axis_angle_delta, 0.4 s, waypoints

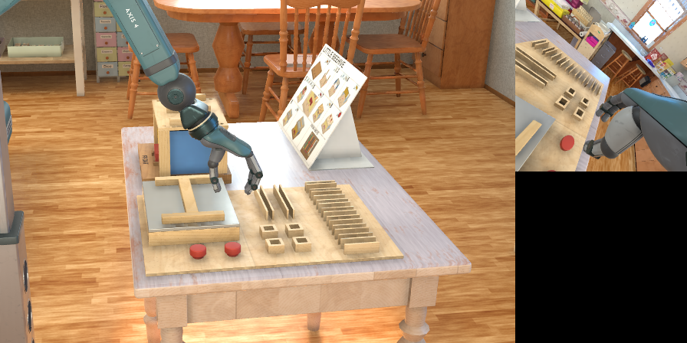R -9 -555 169, 0 0 -100, -15 -99 0, 48, tips 15 15 124, 24 79 125, 7 78 125. Base. Camera -1505 -318 804, 91 -18 -37, -18 -98 2

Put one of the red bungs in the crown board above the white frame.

position: 0.0 -0.1 -13.5; rotation: -0.93 0.34 -0.16 0.2; gripper: 4.8; thumb: 0.0 0.0 0.0; index: 0.0 0.0 0.0; middle: 0.0 0.0 0.0
base: 0.0 0.0 0.0
